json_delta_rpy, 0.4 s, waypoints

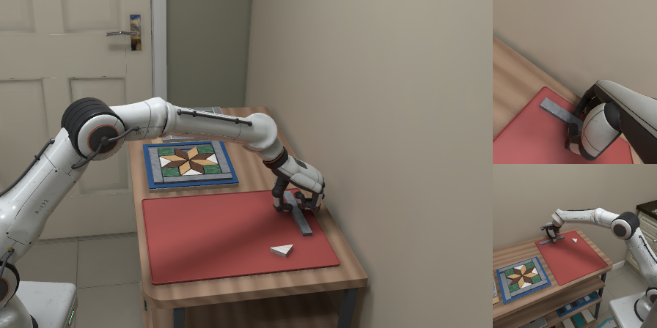R 721 410 10, 0 0 -100, 98 21 0, 7, tips 24 46 155, 25 86 157, 9 62 105, -14 57 94, -30 55 84. Base. Camera 520 -858 891, 4 86 -50, 100 -1 6

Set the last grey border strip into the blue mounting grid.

{"arm": {"position": {"x": -3.0, "y": 3.0, "z": 22.7}, "rotation": {"roll": 0.2, "pitch": -0.3, "yaw": 1.0}, "grip": 0.00, "thumb": {"thumb_x": 0.4, "thumb_y": 7.0, "thumb_z": -2.4}, "index": {"index_x": 1.0, "index_y": -7.2, "index_z": -3.4}, "middle": {"middle_x": 0.1, "middle_y": -0.7, "middle_z": -8.9}, "ring": {"ring_x": 0.1, "ring_y": -0.1, "ring_z": -7.2}, "little": {"little_x": 0.9, "little_y": 1.3, "little_z": -7.1}}}
